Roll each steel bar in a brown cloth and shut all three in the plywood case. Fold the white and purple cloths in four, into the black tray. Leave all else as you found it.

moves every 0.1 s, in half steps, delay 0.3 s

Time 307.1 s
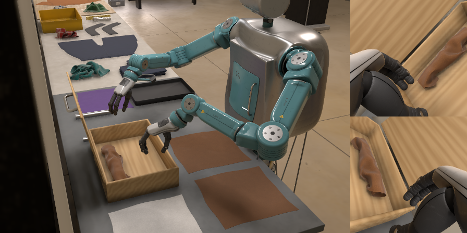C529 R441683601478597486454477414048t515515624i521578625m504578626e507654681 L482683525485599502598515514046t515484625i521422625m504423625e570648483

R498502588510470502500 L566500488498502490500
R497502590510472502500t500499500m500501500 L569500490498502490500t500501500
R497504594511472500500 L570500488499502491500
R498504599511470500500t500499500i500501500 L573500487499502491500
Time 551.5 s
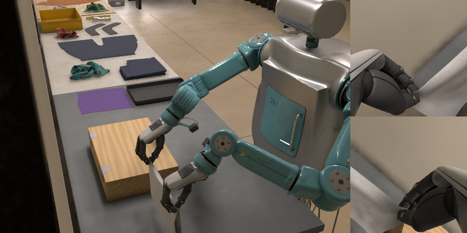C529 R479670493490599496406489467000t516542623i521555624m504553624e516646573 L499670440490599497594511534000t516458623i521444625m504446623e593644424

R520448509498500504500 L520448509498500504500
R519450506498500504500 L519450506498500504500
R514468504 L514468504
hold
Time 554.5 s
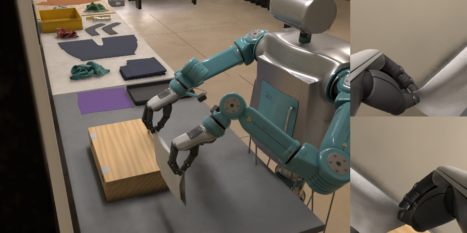C529 R482652513483598494407482468000t516542623i521555624m504553624e512641593 L502652460484599495593517532000t516458623i521444625m504446623e591637441

B483441495
B482438495
B481436495
B480434494
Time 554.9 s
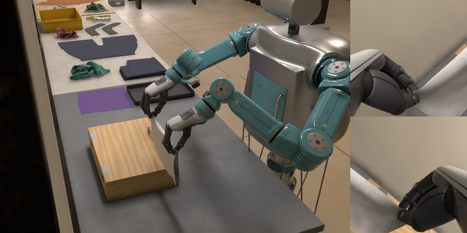C529 R478652540483598494406482470000t516542623i521555624m504553624e509641620 L497652487484599495594517531000t516458623i521444625m504446623e585637467

B480434494
B480434495
B480434495
B481436495
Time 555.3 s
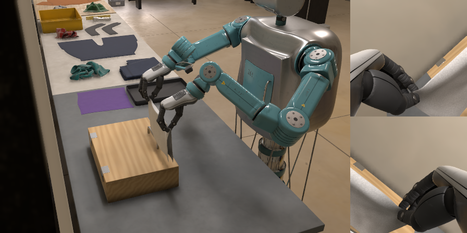C529 R475652568483598495406482471000t516542623i521555624m504553624e507641645 L493652515484599495594517530000t516458623i521444625m504446623e581637490

B482439495
B483442495
B484445495
B485449495
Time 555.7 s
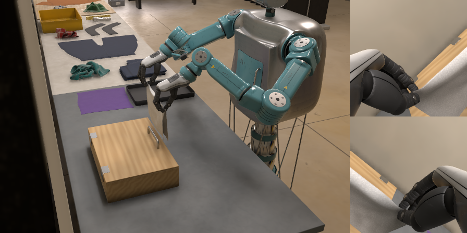C529 R471652602483598495405482473000t516542623i521555624m504553624e505641677 L488652548484599495594517528000t516458623i521444625m504446623e576637521

B486454496
B488459497
B490465497
B492472498
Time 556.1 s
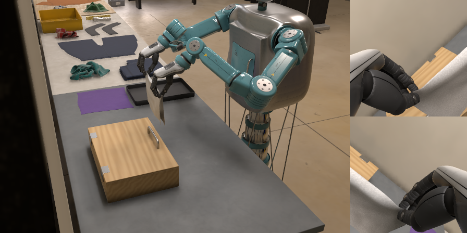C529 R468652630483598495405482474000t516542623i521555624m504553624e503641705 L485652576484599495595517527000t516458623i521444625m504446623e572637548

B493478498
B495485499
B498492499
hold
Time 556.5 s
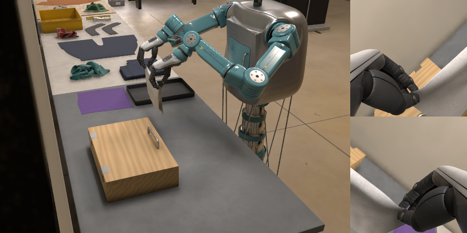C529 R467652648483598495405482475000t516542623i521555624m504553624e502641722 L483652594484599495595517526000t516458623i521444625m504446623e570637565

hold
hold
hold
hold
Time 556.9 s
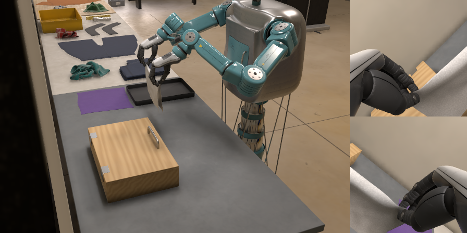C529 R467652653483598495405482475000t516542623i521555624m504553624e502641727 L482652599484599495595517525000t516458623i521444625m504446623e570637569

hold
hold
hold
hold
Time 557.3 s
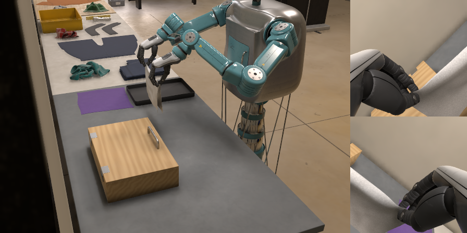C529 R467652653483598495405482475000t516542623i521555624m504553624e502641727 L482652599484599495595517525000t516458623i521444625m504446623e570637569

hold
hold
hold
hold
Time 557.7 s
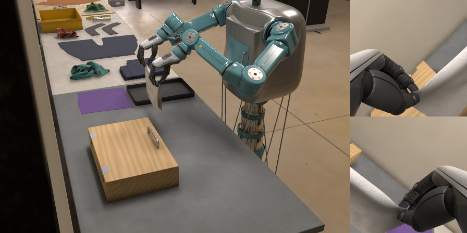C529 R467652653483598495405482475000t516542623i521555624m504553624e502641727 L482652599484599495595517526000t516458623i521444625m504446623e570637569

hold
hold
hold
hold
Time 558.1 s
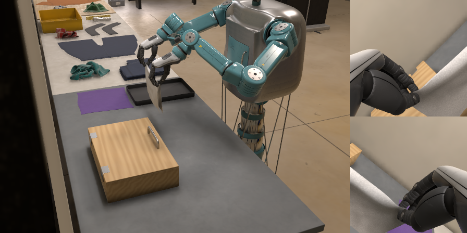C529 R467652653483598495405482475000t516542623i521555624m504553624e502641727 L482652599484599495595517526000t516458623i521444625m504446623e570637569

hold
hold
R488522508500498500500 L494522510
R475544518 L484544522499498502500
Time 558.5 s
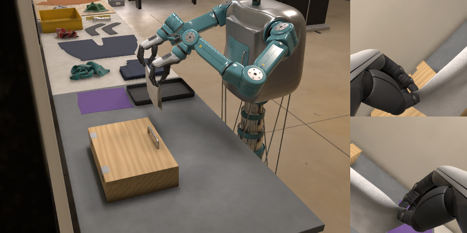C529 R467652653483598495405482475000t516542623i521555624m504553624e502641727 L482652599484599495595517526000t516458623i521444625m504446623e570637569

R469554522499498502500 L482554527499496502500
R474552521499496502500 L484552523499496502500
R479550519499496502500 L487548521499496502500
R483546519499496502500 L490548520
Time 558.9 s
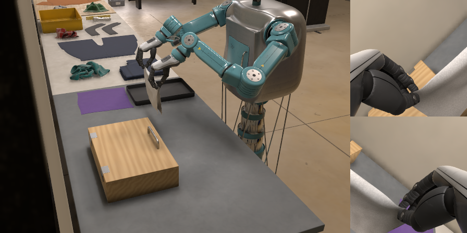C529 R463658655483598495405482474000t516542623i521555624m504553624e503644732 L480658601483598495595518526000t516458623i521444625m504446623e568641572

R486544518 L491544520499498502500
R487542516499498502500 L493542517498496504500
R490540513499496502500 L494540515
R494538510 L495538511499498502500
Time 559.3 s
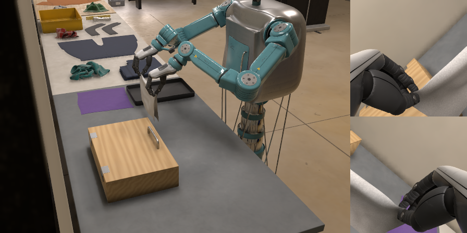C529 R459668659482598494406481472000t516542623i521555624m504553624e505649738 L477668606483598494594518529000t516458623i521444625m504446623e567647576

R495534507499498502500e506508516 L497534507499498502500
R498534504499498502500 L500534504501496503500
R503530503499498502500 L503530503
R507528503498498504500 L507528503498500504500
